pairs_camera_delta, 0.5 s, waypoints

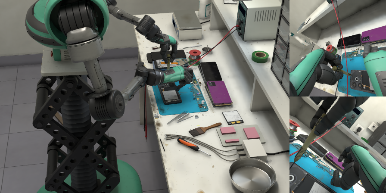R 173 -51 1919, 59 53 61, 74 -66 -15, 15, tips 17 26 106, 17 68 108, 7 44 74, -10 40 66, -21 39 59. L 99 -154 1945, 3 79 61, -77 41 -49, 6, tips 16 -36 124, 24 -56 125, 6 -58 125, -10 -42 60, -22 -41 55. Base. Camera 1888, -1 -81 -58

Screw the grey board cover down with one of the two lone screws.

R: position x=+0 y=+0 z=+0 grip=+1 thumb thumb_x=+0 thumb_y=-1 thumb_z=+0 index index_x=+0 index_y=+0 index_z=+0 middle middle_x=+0 middle_y=+0 middle_z=+0 ring ring_x=+0 ring_y=+0 ring_z=+0 little little_x=+0 little_y=+0 little_z=+0 | L: position x=+0 y=+0 z=+0 grip=-6 thumb thumb_x=+0 thumb_y=-3 thumb_z=-1 index index_x=+0 index_y=+2 index_z=+0 middle middle_x=+0 middle_y=+2 middle_z=-1 ring ring_x=+0 ring_y=+0 ring_z=-1 little little_x=+0 little_y=+0 little_z=+0 | base forward=+0 left=+0 turn_left=+0.0
